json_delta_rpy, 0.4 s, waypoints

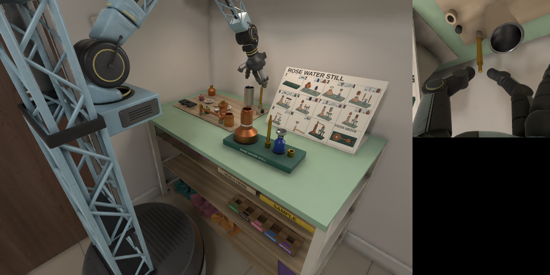R 856 -112 916, 38 -16 -91, 50 86 6, 23, tips 0 -24 176, 30 124 158, 0 22 178, -30 125 157. Base. Camera -205 -707 1285, 60 61 -52, 68 -73 -5

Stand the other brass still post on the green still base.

{"arm": {"position": {"x": 0.2, "y": -0.2, "z": -39.1}, "rotation": {"roll": 0.0, "pitch": -0.1, "yaw": 0.0}, "thumb": {"thumb_x": 0.0, "thumb_y": -0.5, "thumb_z": 0.5}, "index": {"index_x": 0.0, "index_y": 1.9, "index_z": -1.2}, "middle": {"middle_x": 0.0, "middle_y": 0.1, "middle_z": -0.1}, "ring": {"ring_x": 0.0, "ring_y": 0.1, "ring_z": -0.2}}}
